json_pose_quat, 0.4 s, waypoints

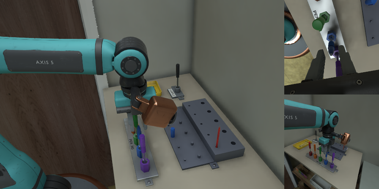R 424 -58 141, 0 0 -100, 100 -9 0, 28. Camera 363 -569 597, 13 82 -56, 97 -21 -8
{"arm": {"position": [0.424, -0.058, 0.141], "rotation": [0.002, -0.739, -0.674, -0.001], "gripper": 0.028}}

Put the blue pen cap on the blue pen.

{"arm": {"position": [0.473, -0.035, 0.179], "rotation": [0.001, -0.728, -0.685, -0.001]}}
